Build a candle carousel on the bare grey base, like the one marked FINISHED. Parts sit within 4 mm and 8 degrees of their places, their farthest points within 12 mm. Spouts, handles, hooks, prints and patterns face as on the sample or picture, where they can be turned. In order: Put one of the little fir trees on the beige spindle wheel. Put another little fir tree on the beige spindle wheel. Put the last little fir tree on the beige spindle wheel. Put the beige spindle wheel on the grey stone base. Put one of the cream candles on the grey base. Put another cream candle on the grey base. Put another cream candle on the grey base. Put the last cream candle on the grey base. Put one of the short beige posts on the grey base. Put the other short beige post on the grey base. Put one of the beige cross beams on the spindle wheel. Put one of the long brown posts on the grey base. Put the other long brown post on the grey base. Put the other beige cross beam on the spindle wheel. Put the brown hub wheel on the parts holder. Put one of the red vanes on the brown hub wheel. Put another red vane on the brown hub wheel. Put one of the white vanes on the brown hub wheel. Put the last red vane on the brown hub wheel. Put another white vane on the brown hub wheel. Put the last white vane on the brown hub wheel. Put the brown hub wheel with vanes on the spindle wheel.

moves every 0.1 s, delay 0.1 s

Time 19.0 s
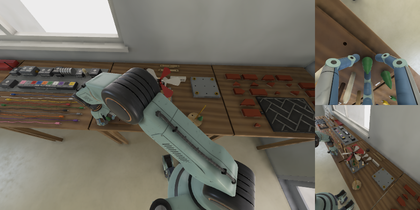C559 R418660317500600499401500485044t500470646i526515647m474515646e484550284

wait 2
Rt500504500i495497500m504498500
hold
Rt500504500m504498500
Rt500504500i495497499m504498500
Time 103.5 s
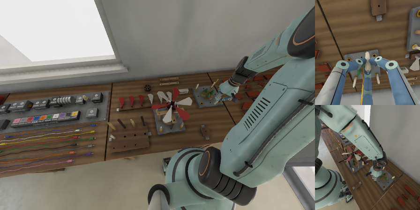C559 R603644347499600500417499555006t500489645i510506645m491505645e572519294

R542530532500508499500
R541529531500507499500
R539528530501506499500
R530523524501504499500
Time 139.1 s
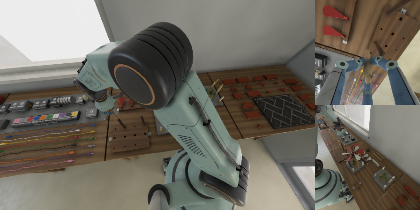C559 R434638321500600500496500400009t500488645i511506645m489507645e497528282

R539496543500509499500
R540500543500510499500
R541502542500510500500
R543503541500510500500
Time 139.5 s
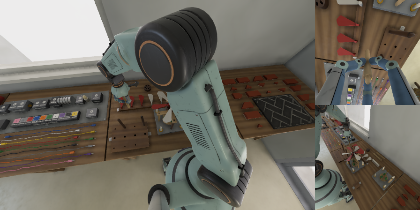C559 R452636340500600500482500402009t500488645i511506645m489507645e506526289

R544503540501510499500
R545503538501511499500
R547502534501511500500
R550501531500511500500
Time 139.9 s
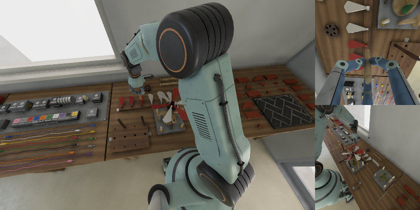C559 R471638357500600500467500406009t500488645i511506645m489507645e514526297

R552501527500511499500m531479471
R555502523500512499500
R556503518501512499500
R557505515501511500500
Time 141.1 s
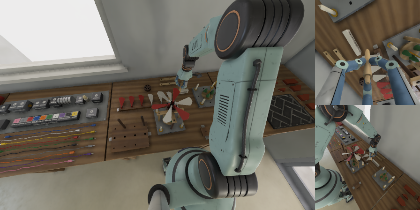C559 R545646375500600500426499432009t500488645i511506645m489507645e546526307

R558512504501507499500
R557513504500507499500
R555513504500506499500
R552513503500505499500
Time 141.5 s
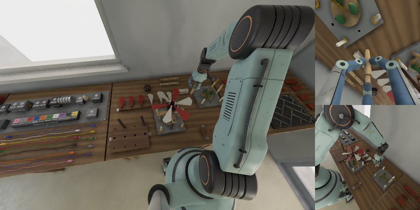C559 R570651377499600500419499441009t500488645i511506645m489506645e557530311

R541510502500503499500
R527508501500502499500
R513508500
R505508501
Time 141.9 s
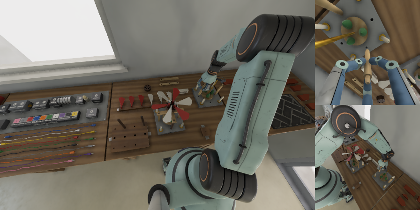C559 R586656378500600500417500445009t500488645i511506645m489506645e566535314

R501506501
hold
hold
hold
R499501500500500501500
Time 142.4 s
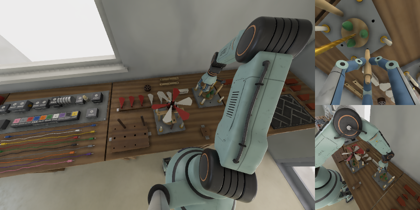C559 R587658378500600500417500445009t500488645i511506645m489506645e567536315

R499502500500500502500
R500504500500500502500
R500506500
R500509500
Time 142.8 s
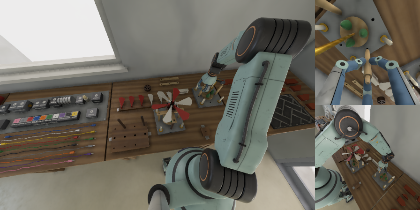C559 R586660378498600500417498445009t500488645i511506645m489506645e568538316

R500511500
R500511500
R500512500i470483475m531479471
R500515500
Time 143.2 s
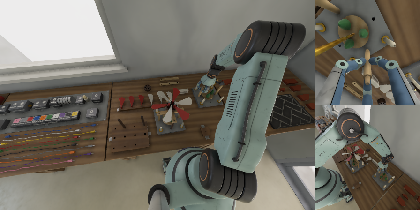C559 R586663379498600500417499445009t500488645i511506644m489506645e568539318

R500516499
R499513499
Ri469482474m532482473
hold
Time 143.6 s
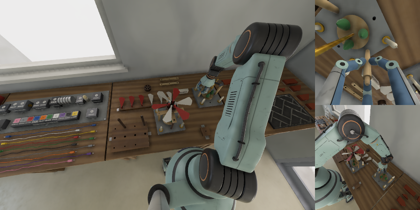C559 R587664379498600501417499445009t500488645i510506644m489507644e569540318

hold
R500506500t500514493i483490489m518489489
R500501500t500499500i499500500m500499500
R499501500t500498500i501501500m499501500
Rt500496500i503502500m497502500
Ri503502500m497502500
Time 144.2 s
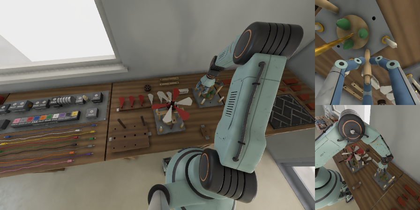C559 R586664378498600500417498445014t500485645i513507645m486508645e568540318

R500500500t500498500i502501500m498501500
Rt500498500i502501500m498501500
Rt500497501i503502501m498501501
Rt500492501i507504502m494504501
R500495500t500485501i514508502m487508501
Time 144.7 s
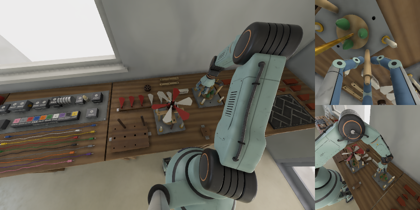C559 R586664378498600500417498445020t500482645i515509645m484509645e568540318

R500488500
R500480499t500491500
R500475499
R500472500
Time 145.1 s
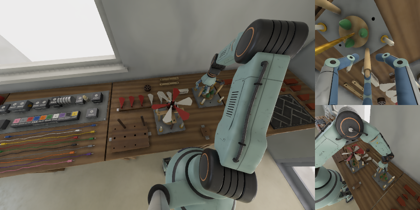C559 R586659378498600500417498445049t500467646i528516647m472516646e568537315

R499472500
R496474502500504500500
R491478506500509500500
R483484511499517500500
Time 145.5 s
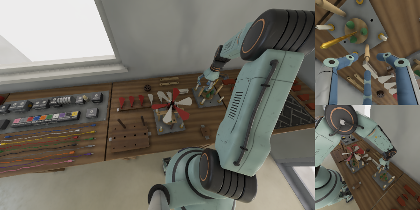C559 R585646379498600500414499448051t500466646i529517647m471517646e565531310

R476490515499524500500
R474502516499526500500
R476512515500523500500
R483515510500516500500
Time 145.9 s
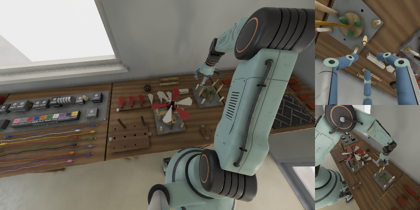C559 R577643384499600500403499476051t500466646i529517647m471517646e562532312

R491511506500508501500
R496506502500503501500
hold
hold
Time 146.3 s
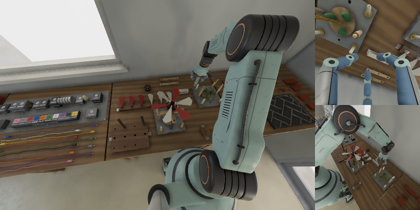C559 R571648387498600500400498491051t500466646i529517647m471517646e560535316

hold
B505500500
B511499499
B511499499
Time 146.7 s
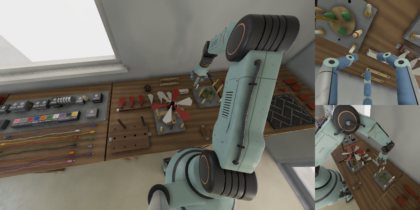C559 R571647387498600500400498491051t500466646i529517647m471517646e560535316

R500502502
hold
hold
hold
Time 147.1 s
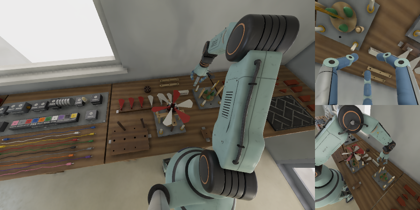C559 R571648387498600500400498491051t500466646i529517647m471517646e560535316

hold
hold
hold
hold
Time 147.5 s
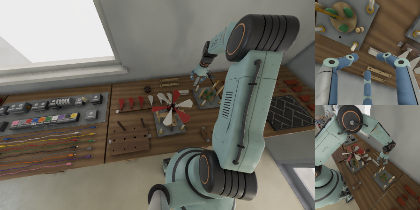C559 R571648387498600500400498491051t500466646i529517647m471517646e560535315

R495501503500502500500
R488503508500506500500
R478507514500513500500
R469511519499521500500
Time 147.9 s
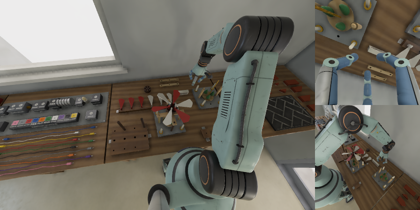C559 R568649389498600500400498498051t500466646i529517647m471517646e559536317

R466514521499528500500
R467515520500533500500
R469515519500535500500
R471515518500535500500
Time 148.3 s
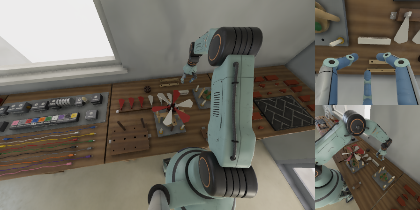C559 R554655398499600500408499540051t500466646i529517647m471517646e552544323

R472516517500535500500
R472517517500535500500
R471519518500535500500
R470520519500534500500
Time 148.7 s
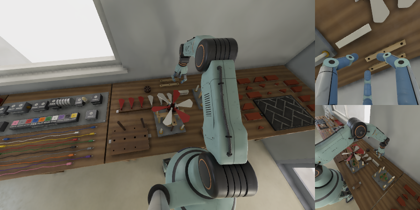C559 R540663407500600499446500584051t500466646i529517647m471517646e544557330

R469521519501531500500
R471520518501526500500
R478516514500517500500
R486512509500509500500
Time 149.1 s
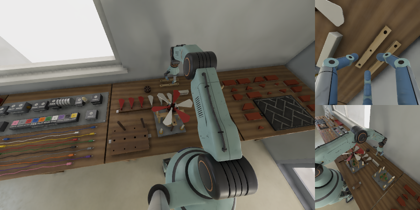C559 R528671414500600499481501598051t500466646i529517647m471517646e538572335

hold
hold
R500500500
hold
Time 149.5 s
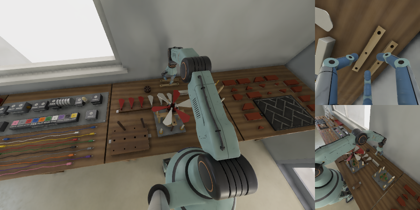C559 R527673415500600500484500599051t500466646i529517647m471517646e537575335

hold
R500505501501501500500
R500513501
R500523501500501500500
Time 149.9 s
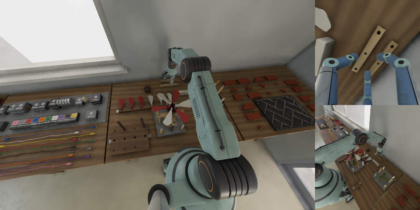C559 R526676415500600501485500599051t500466646i529517647m471517646e537576336

R500528501500501501500
R500525501
R500517501
R500509500
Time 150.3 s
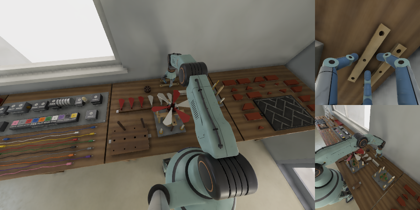C559 R526686415499600500485500599051t500466646i529517647m471517646e537584337

hold
hold
Rt500504500i495498500m504498500
hold
Rt500504500i495498500
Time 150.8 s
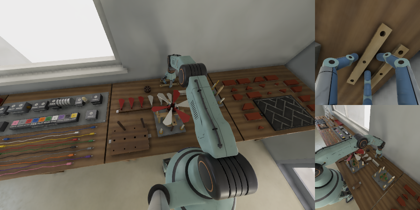C559 R526686415499600501485499599048t500468646i527516647m472516646e537584337

Rt500504500i495497500m504498500
Rt500504500i496497500m503498500
Rt500504500i496497500m503498500
R500501500t500504500i495497500m503498500
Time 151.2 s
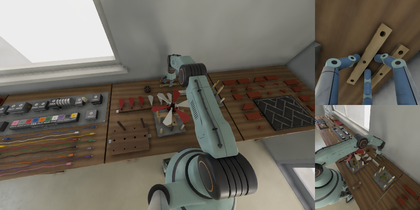C559 R526686415499600500485499599038t500472646i522513647m476514646e537584337

Rt500504500m503498500
Rt500502500i498499500m503498500
Rt500499500i500500499m504498500
Rm504498500
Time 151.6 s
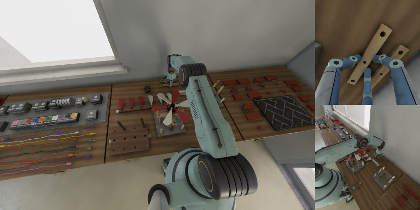C559 R526686415499600500485499599032t500474647i520512647m480512647e537584337

Rm504497500
Rm504497500
Ri501500500m504497500
Rm504497500
Rt500503499i498498499m503498498
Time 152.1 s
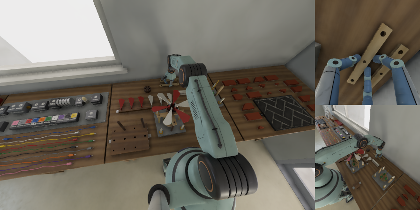C559 R526686415500600501485499599031t500473647i520512646m483511647e537584337

Rt500506498i494496498m505496497
hold
hold
Ri499498500m502496499
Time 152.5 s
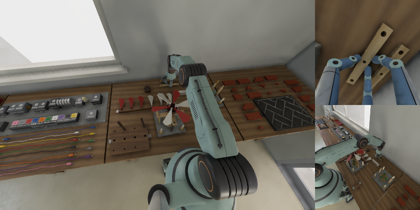C559 R526686415500600500485500599027t500473646i517510645m486510646e537584337

hold
hold
R500496500
R501492499i500497499m501495499
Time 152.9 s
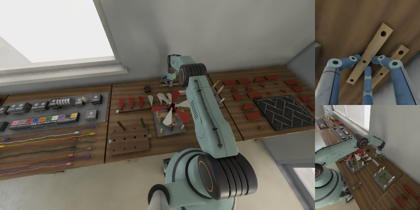C559 R526686415499600500485500599026t500474646i517510646m486510646e537584337

R508487497
R517483493
R528477488
R537471485
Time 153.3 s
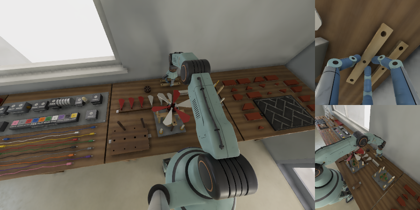C559 R532680413499600501485499599026t500473646i517510645m486509646e541573335

R541468484499500499500
R543467483
R543465484
R543463485498500500500i501496500m500495499
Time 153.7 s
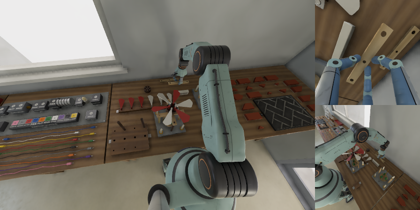C559 R549666406500600500485500599026t500473646i517510645m486509646e550556329

R542463486
R541463487
R540462488499499500500
R541462488
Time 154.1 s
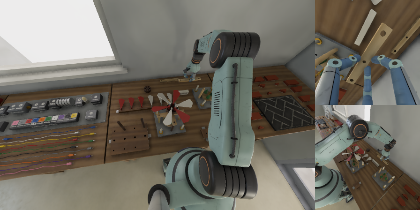C559 R565652401500600499485501599026t500473647i517509646m485509646e557547324

R543465486
R544469484498500499500
R546474482
R548478480
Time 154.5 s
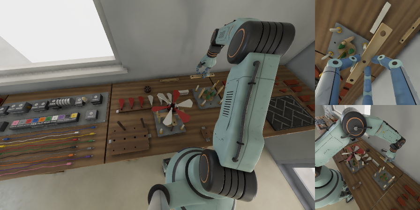C559 R586635394500600498484502599026t500473647i517509646m485509646e567537316

R544484479
R539488481499499500500
R528494487
R517498492
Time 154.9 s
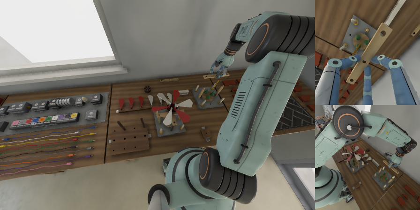C559 R603629386499600497484503599026t500473647i517509646m485509646e573534312

R508500496
hold
hold
hold
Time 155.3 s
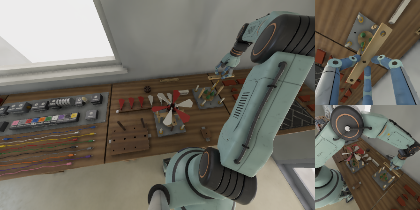C559 R608628384500600497483503599026t500473647i517509646m485509646e575534311

R497501497501501500500
R494502492
R493503489502500500500
R494503491502500500500
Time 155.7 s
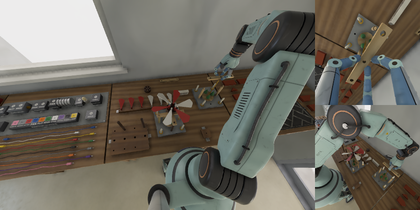C559 R606629382500600498484502599026t500473647i517509646m485509646e574532309

R496502495
hold
R500500500
hold
hold
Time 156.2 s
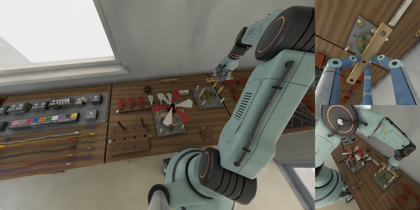C559 R605629380500600499484501599026t500473647i517509646m485509646e573530307

R501503500
R501505500
R501507500
R500508499
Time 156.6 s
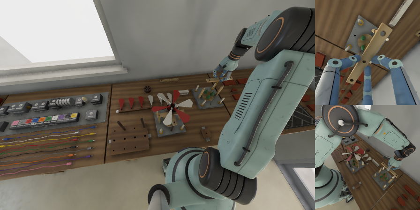C559 R605631380500600499484501599026t500473647i517509646m485509646e573531308

R500511499
R500516500
R500524501
R499530501
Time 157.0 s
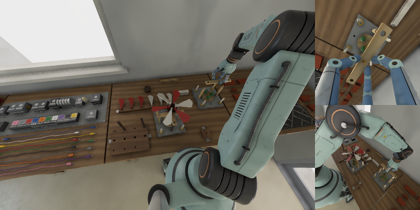C559 R605637380499600499484501599026t500473647i517509646m485509646e574532309

R499526501
R500519500
R500513499
R500511500
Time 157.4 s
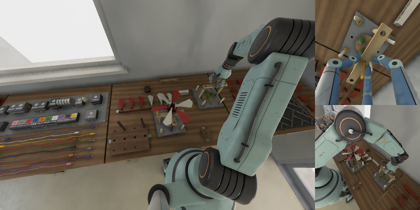C559 R605647380499600499484501599026t500473647i517509646m485509646e575536312

R500508500
R500507500
R500504500
hold
